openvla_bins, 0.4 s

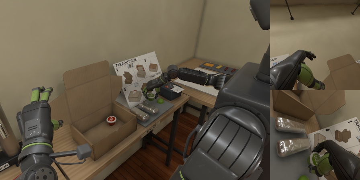R 103 43 1046, -4 74 67, -100 -6 0, 41, tips 16 17 124, 23 71 125, 6 75 125, -10 40 61, -21 40 56. L -242 51 481, -18 -15 97, 28 94 20, 89, tips 15 5 124, 24 -99 125, 6 -99 125, -10 -40 66, -21 -39 60. Base. Camera 1412, 2 -87 -49

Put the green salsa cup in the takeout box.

96 109 67 128 121 124 69 128 128 128 128 128 128 128 128 128 128 129 126 128 129 126 128 128 128 128 128 128 234 128 128 128 128 128 128 128 128 128 128 128 128 128 128 128 128 128 128
